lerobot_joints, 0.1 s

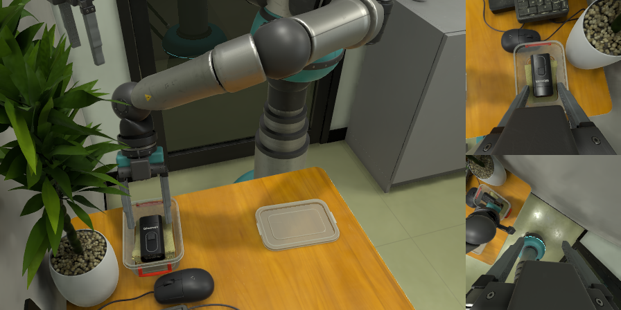R joints 122 26 -104 71 -63 100 -136, 463 -120 1061, 0 0 -100, 0 -100 0, 80. L joints 102 12 -125 76 90 -73 120, 517 107 812, 21 32 -92, 84 -54 1, 59. Torso joints 149. Camera 750 585 1440, -51 -54 -67, -73 68 0
{"right_j1.pos": 122.1, "right_j2.pos": 26.2, "right_j3.pos": -104.3, "right_j4.pos": 71.0, "right_j5.pos": -63.1, "right_j6.pos": 99.9, "right_j7.pos": -136.3, "right_grip.pos": 100, "left_j1.pos": 102.3, "left_j2.pos": 12.1, "left_j3.pos": -125.1, "left_j4.pos": 75.7, "left_j5.pos": 90.0, "left_j6.pos": -72.5, "left_j7.pos": 120.4, "left_grip.pos": 74, "t1.pos": 148.8}

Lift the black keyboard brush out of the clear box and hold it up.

{"right_j1.pos": 122.1, "right_j2.pos": 26.2, "right_j3.pos": -104.3, "right_j4.pos": 71.0, "right_j5.pos": -63.1, "right_j6.pos": 99.9, "right_j7.pos": -136.3, "right_grip.pos": 100, "left_j1.pos": 101.1, "left_j2.pos": 11.8, "left_j3.pos": -125.4, "left_j4.pos": 75.3, "left_j5.pos": 89.2, "left_j6.pos": -71.7, "left_j7.pos": 120.9, "left_grip.pos": 74, "t1.pos": 148.8}
